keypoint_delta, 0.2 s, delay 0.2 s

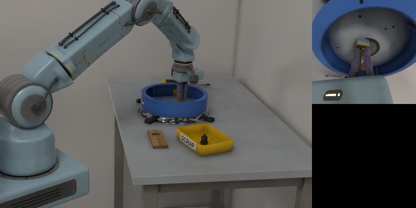R 103 543 1683, -2 100 0, -83 -1 -56, 7. Camera 609, 1 32 95, 100 -3 0

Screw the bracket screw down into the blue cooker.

R498501504498500479505500522
